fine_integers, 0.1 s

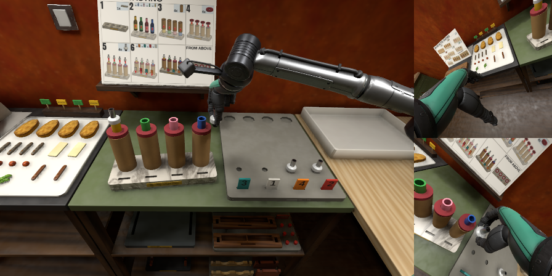R 561 -243 229, 1 1 -100, 97 -23 0, 22, tips 15 28 124, 24 65 126, 7 66 125, -10 42 57, -22 41 51. L 431 369 242, 0 0 -100, -100 0 0, 96, tips 15 12 123, 21 -106 124, 4 -106 125, -13 -107 122, -28 -104 102. Base. Head -22 33. Camera 126 -33 536, 72 -31 -62, -37 -93 4
56096,-24270,22888,-24541,-19490,-212,2249,1467,2806,12386,2386,6545,12555,656,6565,12484,-983,4163,5666,-2188,4143,5139,43075,36919,24172,-22205,22214,3,9600,1506,1200,12308,2110,-10567,12423,399,-10621,12530,-1254,-10690,12154,-2814,-10437,10222,0,0,0,-3763,5801

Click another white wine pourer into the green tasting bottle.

57909,-19772,25384,-24261,-19819,-197,758,1937,5995,11032,2080,4632,11855,568,4860,11736,-990,4183,5653,-2151,4139,5129,43079,36926,24169,-22208,22222,-8,9600,1505,1199,12309,2110,-10567,12423,399,-10621,12530,-1255,-10690,12154,-2815,-10437,10222,-10,7,1,-3736,5777
